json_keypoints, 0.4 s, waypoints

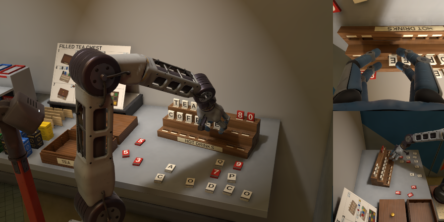R 778 -252 884, 55 -8 -83, 15 99 1, 34, tips 18 -25 147, 18 25 147, -18 25 147, -18 -25 146. Base. Camera -333 -499 1510, 83 34 -44, 35 -94 -6
{"arm": {"points": [712.2, -242.8, 984.0, 773.7, -278.7, 883.7, 781.9, -225.6, 884.2], "thumb": [18.4, -24.9, 146.9], "index": [18.4, 24.9, 146.7], "middle": [-18.4, 25.1, 146.6], "ring": [-18.4, -24.7, 146.3]}, "base": [0.0, 0.0, 0.000]}

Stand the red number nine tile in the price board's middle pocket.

{"arm": {"points": [706.7, -305.2, 1002.0, 721.5, -330.7, 882.6, 725.5, -276.9, 883.7], "thumb": [18.4, -25.1, 146.9], "index": [18.4, 25.1, 147.0], "middle": [-18.4, 25.2, 146.6], "ring": [-18.4, -24.9, 146.3]}, "base": [0.0, 0.2, 0.000]}
